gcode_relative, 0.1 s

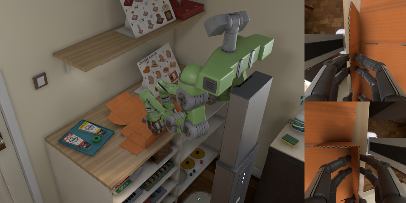R 395 -74 52, -30 -2 -95, -95 -4 30, 16, tips 19 -16 147, 18 16 147, -18 15 147, -18 -16 147. L 392 68 52, -35 0 -94, 94 -2 -35, 0, tips 18 4 145, 18 -8 146, -18 -7 145, -18 7 145. Base. Camera -558 1215 1357, 53 -61 -58, -76 -65 0

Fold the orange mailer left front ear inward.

T1 G91 G1 X-1.2 Y0.1 Z0.3 A-0.2 B0.8 C-0.4 S6.7
T1 M100 (thumb) 0.0 1.9 0.0
T1 M100 (index) 0.0 -2.6 0.0
T1 M100 (middle) 0.0 -1.7 0.0
T1 M100 (ring) 0.0 1.9 0.0
